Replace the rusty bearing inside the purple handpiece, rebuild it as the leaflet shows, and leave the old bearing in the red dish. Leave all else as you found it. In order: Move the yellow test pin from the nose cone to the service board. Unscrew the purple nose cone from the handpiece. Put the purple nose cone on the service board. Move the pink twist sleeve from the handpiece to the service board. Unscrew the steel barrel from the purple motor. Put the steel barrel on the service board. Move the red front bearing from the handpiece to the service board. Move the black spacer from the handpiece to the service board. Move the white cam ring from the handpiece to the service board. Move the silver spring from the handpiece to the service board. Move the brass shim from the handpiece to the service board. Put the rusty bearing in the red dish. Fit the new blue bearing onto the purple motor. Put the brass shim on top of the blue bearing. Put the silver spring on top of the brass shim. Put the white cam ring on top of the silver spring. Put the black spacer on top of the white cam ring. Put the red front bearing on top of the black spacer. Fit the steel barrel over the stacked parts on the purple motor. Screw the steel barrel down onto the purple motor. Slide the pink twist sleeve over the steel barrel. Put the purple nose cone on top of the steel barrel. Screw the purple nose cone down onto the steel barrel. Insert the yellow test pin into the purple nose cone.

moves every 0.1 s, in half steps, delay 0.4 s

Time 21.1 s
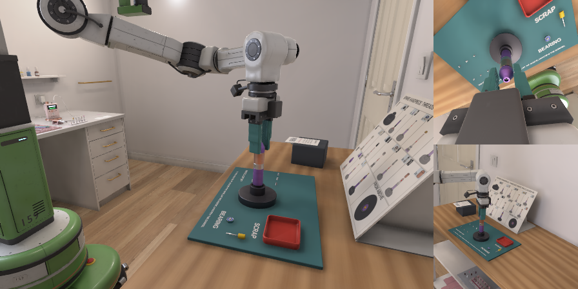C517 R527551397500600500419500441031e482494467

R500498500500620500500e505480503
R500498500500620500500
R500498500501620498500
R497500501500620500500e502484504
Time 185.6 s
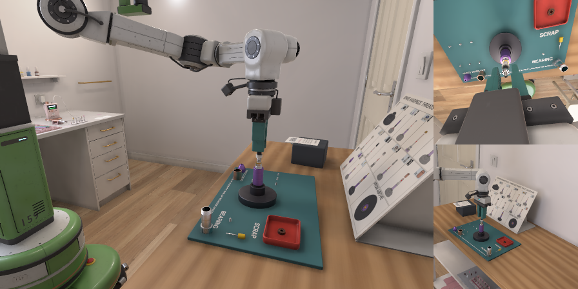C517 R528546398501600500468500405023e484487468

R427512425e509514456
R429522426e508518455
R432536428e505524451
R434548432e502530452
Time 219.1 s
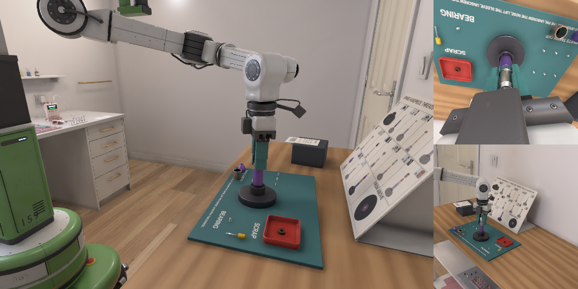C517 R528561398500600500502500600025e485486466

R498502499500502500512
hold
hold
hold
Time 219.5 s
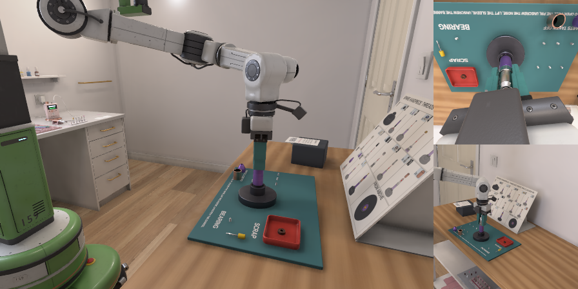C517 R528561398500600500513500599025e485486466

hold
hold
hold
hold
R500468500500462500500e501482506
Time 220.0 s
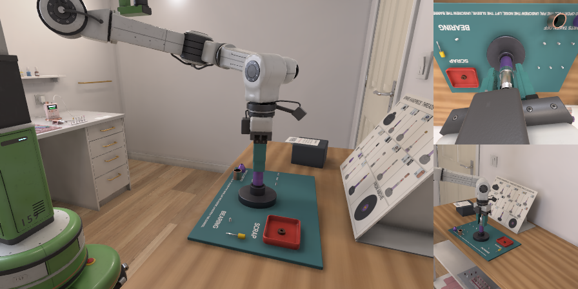C517 R527562397500600500514500599037e485486466

R500434500500422500500e502466511
R501406503500404500500e505450515
R498398503500404500500
R495406516500404500500
R487428535500404500500
R478468564500404500500
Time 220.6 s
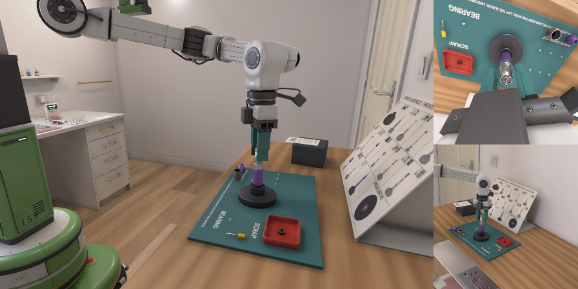C517 R528550398500600500469500595037e486480468

R471504586500404500500
R470540588499404502500e455550573
R474564578499404502500e453564562
R477580566499404502500e456560550
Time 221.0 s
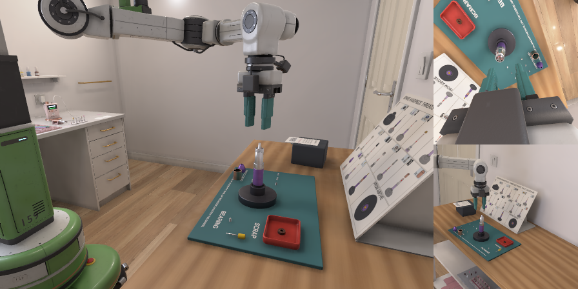C517 R525535405501600500415501553037e483474477

R479586558500404500500
R485580542502404501500
R492572528500404500500
R495568516500404500500e478552500
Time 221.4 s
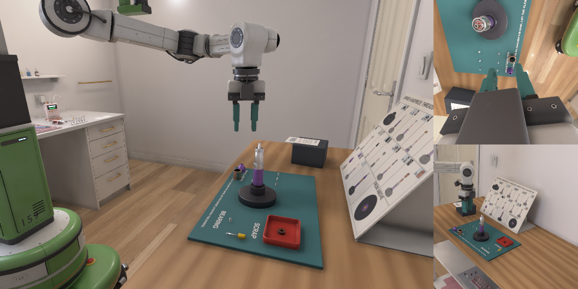C517 R519547422501600499401500485037e473485491

R497566508500408500500e483548494
R500560504500428500500
R500550500500452500500
R500530500500476500500
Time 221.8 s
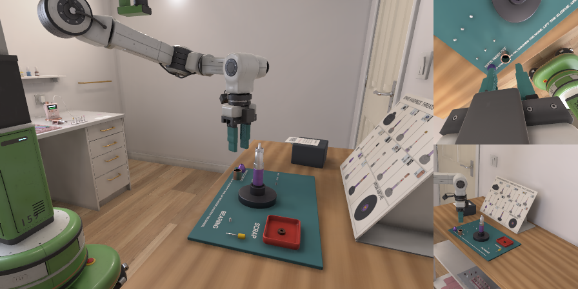C517 R517563428501600500434500425037e467498494

R498510499500492500500
hold
hold
R500516500
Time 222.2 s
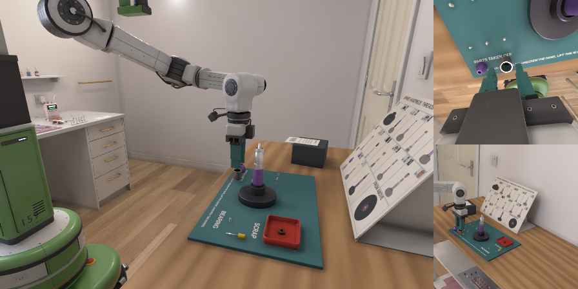C517 R517574429500600500468500405037e464505492

R500532500
R498536499
R498526499
hold
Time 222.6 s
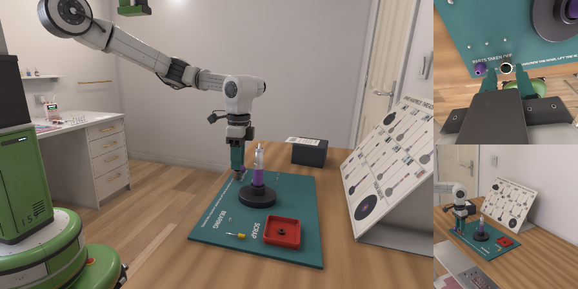C517 R517576429500600500468500405037e464506492

R500504500
hold
hold
R500498500500500500483
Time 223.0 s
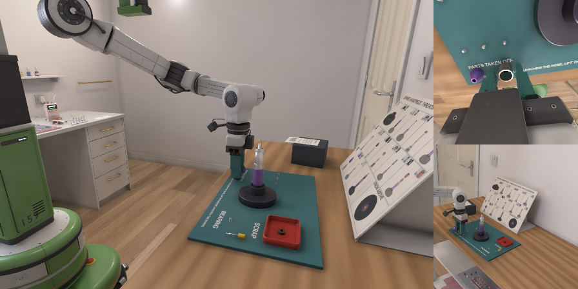C517 R517581429500600500468500405037e463509491

hold
hold
hold
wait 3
R500500500500500500494
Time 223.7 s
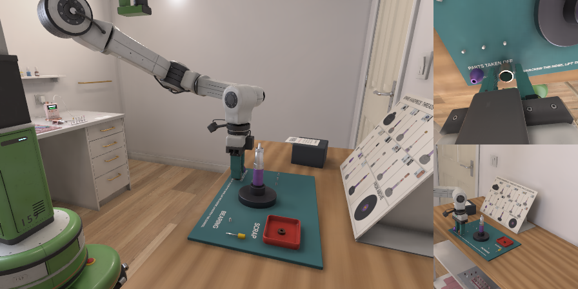C517 R517581429500600500468500405025e463509491

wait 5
R500502500
hold
hold
R500474500
R500446500e509470513
R501424498
R503414492
R505406482
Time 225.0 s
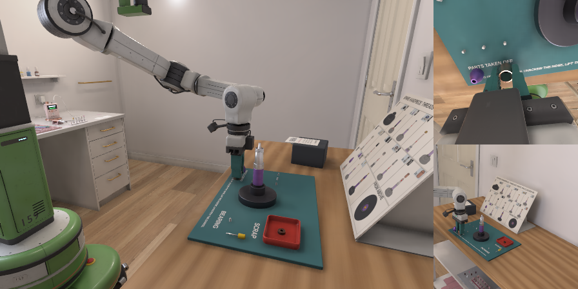C517 R517579429500600500468500405025e463508491

R508404472e530452491
R510406466e535448482
R511410460e538448474
R515422450e538460463
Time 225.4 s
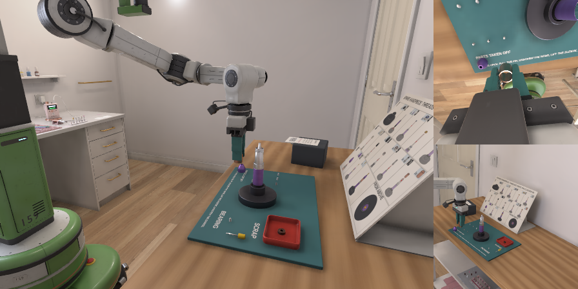C517 R518562427501600500468500405025e467500493

R522438440e539470451
R525462428e542478434
R527480417e540484426
R525498424e533492431
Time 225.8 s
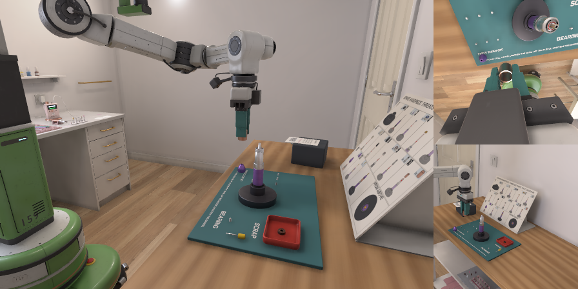C517 R520543419500600500468500405025e474490487

R521508437e522498443
R512516463e512502467
R506520483
R502514497
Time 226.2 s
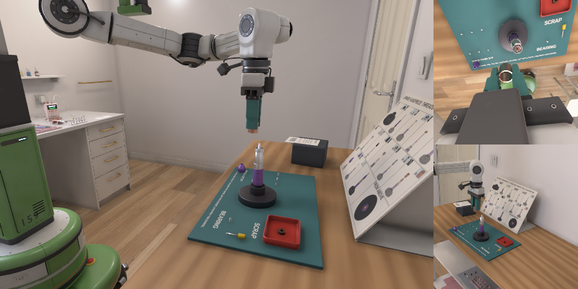C517 R526538403500600500468500405025e483486473

hold
hold
hold
R500514500
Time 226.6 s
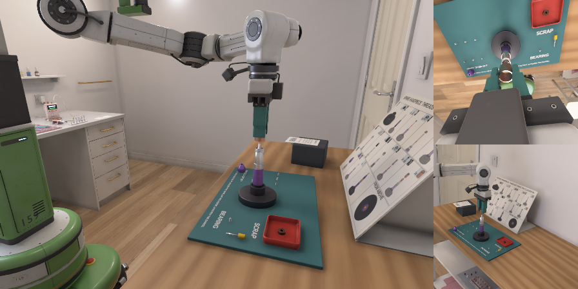C517 R528541398500600500468500405025e484487468

R499528502
R499522502
R500506500
hold
hold
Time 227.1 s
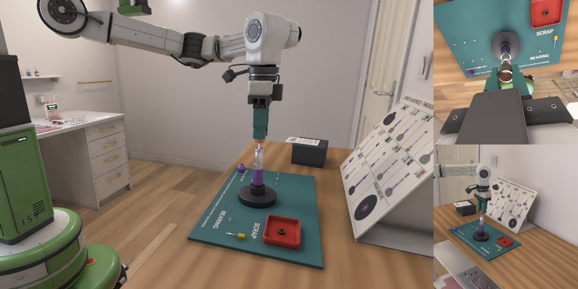C517 R528543398500600500468500405025e484489468

hold
R500500500
R500504500
R500506500
R500506500
R500504500
hold
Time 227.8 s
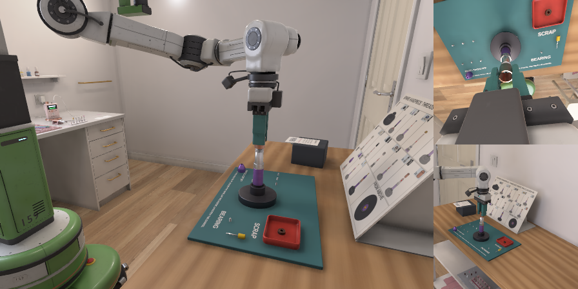C517 R528546398500600500468500405025e484489468

hold
hold
R500502500
R498502499
hold
R497502501
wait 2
R500502500
hold
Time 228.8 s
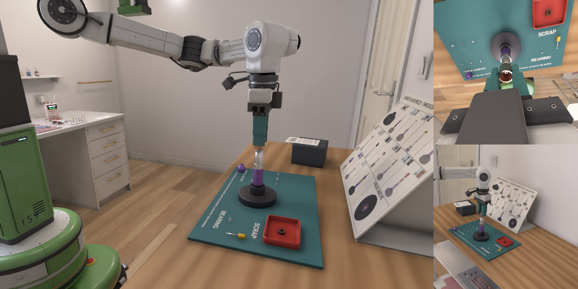C517 R528546398500600500468500405025e483490468

R500500500
R500500500
hold
hold
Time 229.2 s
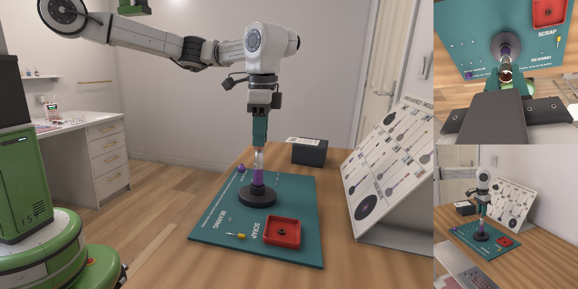C517 R528546398500600500468500405025e483490468

R500524500
R500544500
R500546500
R500532500
hold
R500504500
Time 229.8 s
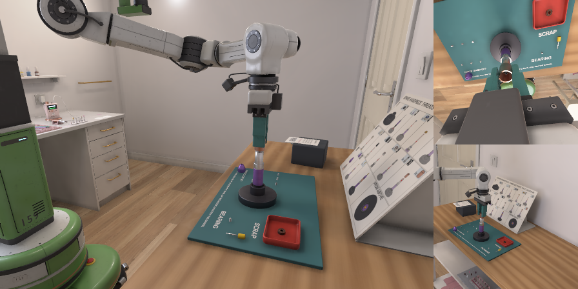C517 R528550398500600500468500405025e483493467

R500500500
hold
R500500500500500500512
hold
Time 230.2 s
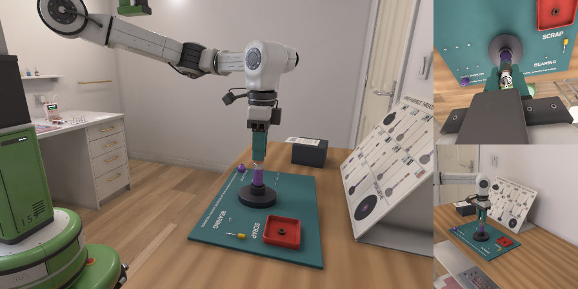C517 R528555398500600500468500405025e482495467

hold
hold
hold
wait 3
R500472500
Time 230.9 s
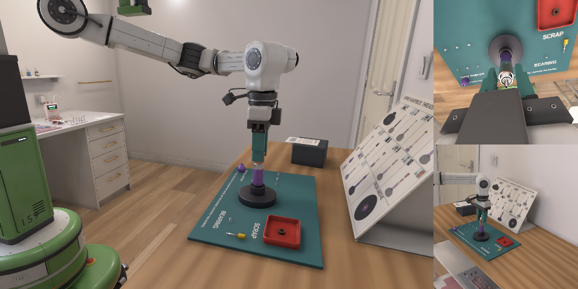C517 R528556398500600500468500405037e482495467

R500440500e509466504
R500414500e512450508
R497408505e510450511
R494428532
R491460563
R489490588
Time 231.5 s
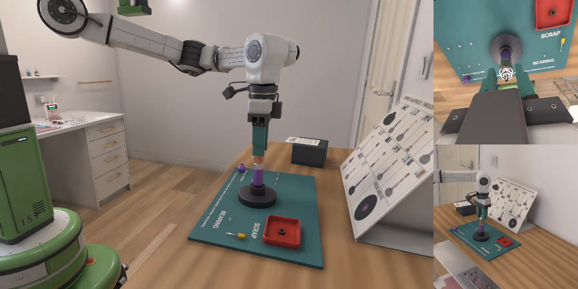C517 R528547398500600500468500405037e484489468

R486508596
R487526594e457514575
R489540588e455518566
R489556583e454528556
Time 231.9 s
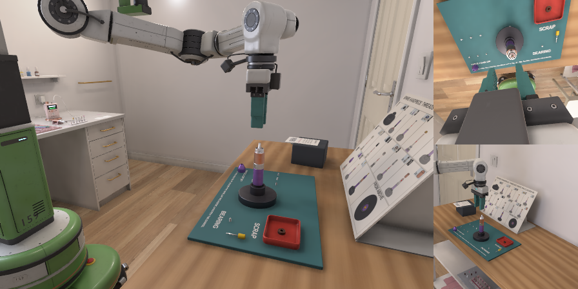C517 R526535407500600500468500405037e481485478

R490566579e454534549
R491572570e455538540
R493574559e459536531
R494568543e469532518
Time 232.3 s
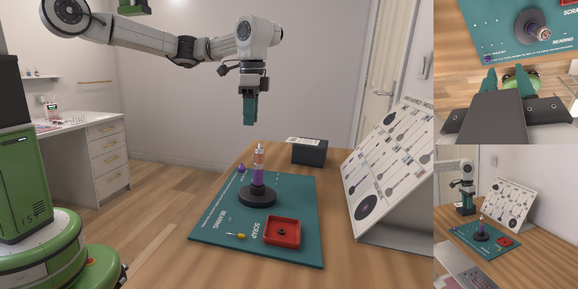C517 R524541426500600500468500405037e471490492

R494562527e480526509
R497560515
R500558507
R499556502
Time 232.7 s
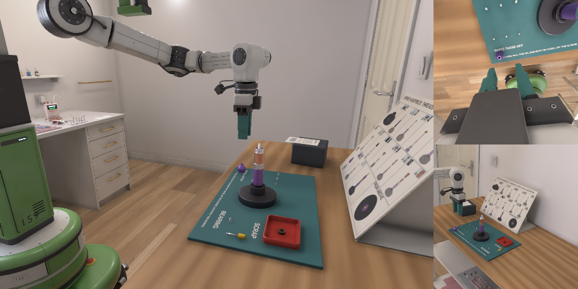C517 R522557440500600500468500405037e463497499

R500548500
R500528500
hold
hold
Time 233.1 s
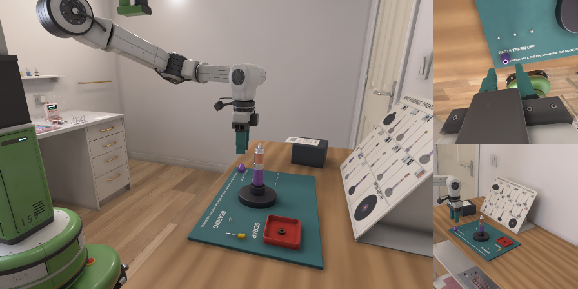C517 R522570443500600500468500405037e460503498

hold
hold
R500520500
R498542499
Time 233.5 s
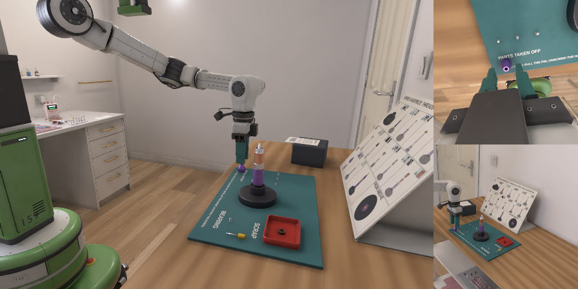C517 R522575443500600500468500405037e460505497

R498546499
R499532502
R500516500
R500506500
R500500500
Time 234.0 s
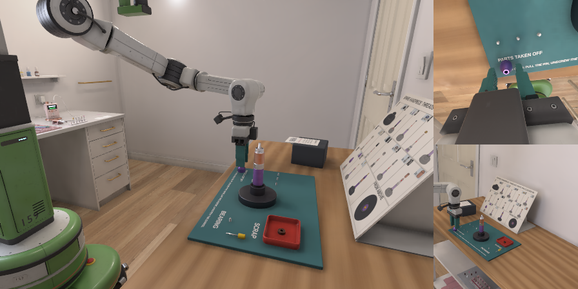C517 R521580443500600500468500405037e459508496

hold
R500498500500500500463
hold
hold
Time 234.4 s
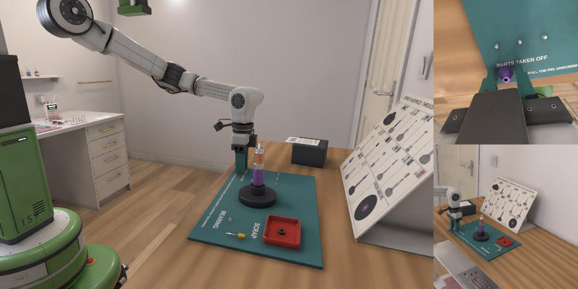C517 R522583443500600500468500405037e459509495

hold
hold
hold
hold
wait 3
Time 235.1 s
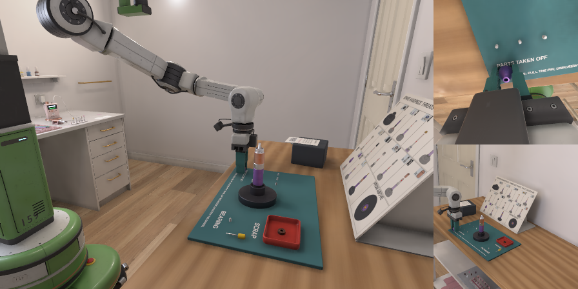C517 R522583443500600500468500405025e459509495

R498468499e505480510
R498436499500494500500e508466517
R500412493500460500500e509468513
R502406482500424500500e511478502
R504400467500406500500e521478490
R506400454499402502500e530478479
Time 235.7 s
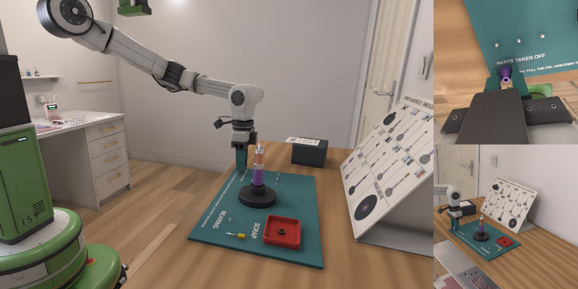C517 R521575443500600500473500404025e460506497

R505404444499402502500e539476468
R507412438500404500500
R510428425500404500500e545482448
R510450414500402500500e549472441
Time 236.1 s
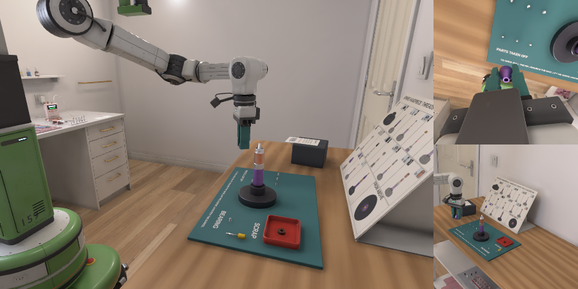C517 R522556437500600500531500405025e464501495

R513474402500402500500e550478430
R515490395500402500500e543496418
R513502399498402499500e534508417
R509508416498406499500
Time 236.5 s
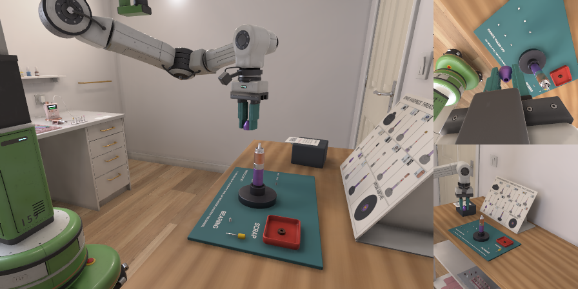C517 R524541421500600500585500448025e473496485

R506518447498426499500
R503522476501450498500
R502516494501474498500
hold
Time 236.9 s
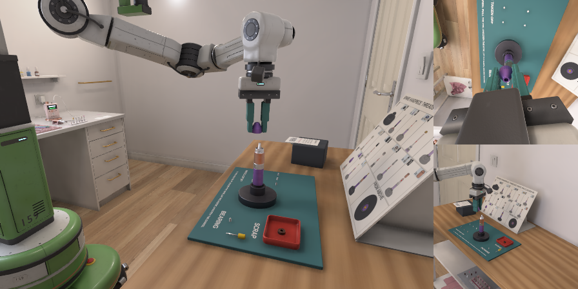C517 R527541401500600500599500515025e481496468

hold
hold
hold
R500510500
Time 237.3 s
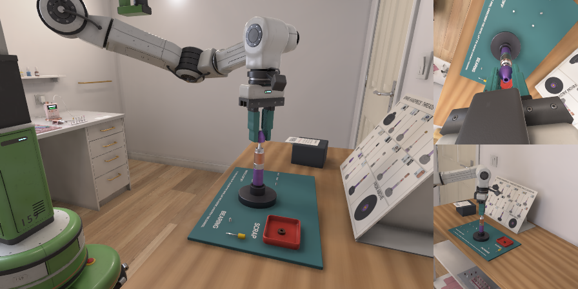C517 R527544398500600500592500538025e481499465

R500518500
R500520500
R499512502
R499506502
hold
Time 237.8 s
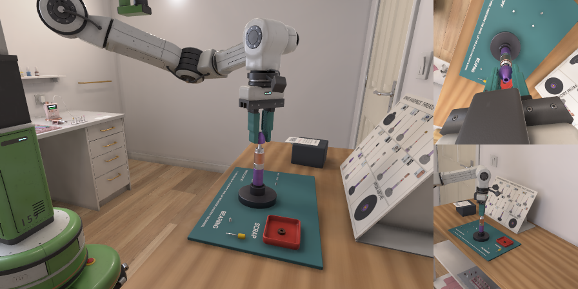C517 R527546398500600500593500538025e481500465

hold
R500500500
R500502500
R500506500
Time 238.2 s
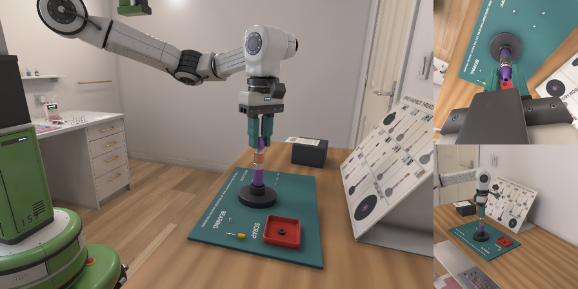C517 R527548398500600500593500538025e480501465

R500506500
R500504500
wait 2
R498502499
hold
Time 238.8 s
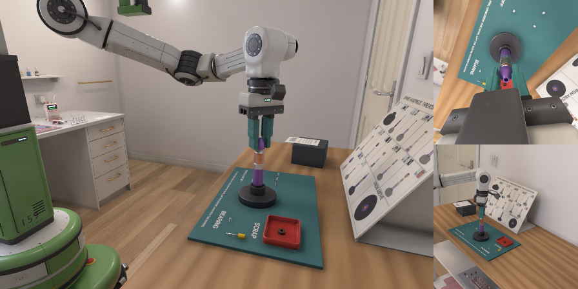C517 R527548398500600500593499538025e480502465

R498500499
hold
hold
R498500499
hold
R500502500
hold
R500504500
hold
hold
R500502500
hold
hold
R502500501
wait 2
R499500502
hold
R498502499
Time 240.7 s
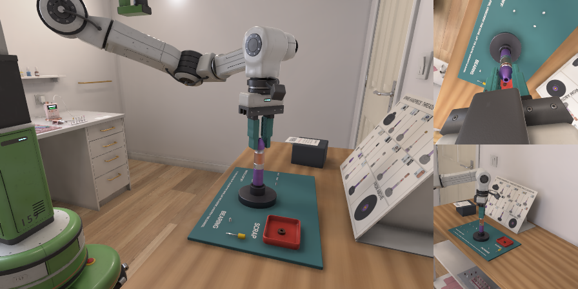C517 R528548398500600500593500538025e480502464

hold
hold
R500500500
hold
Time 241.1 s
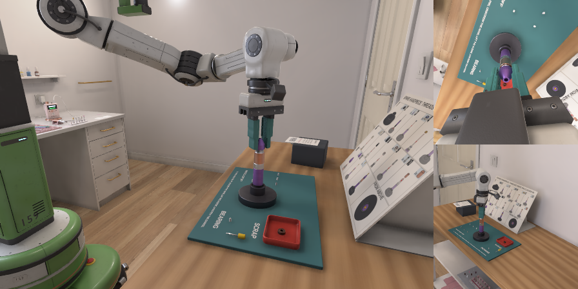C517 R527549398500600500593500538025e480502465

hold
R500504500
R500508500e498498506
R500508500
hold
R500502500500500500500
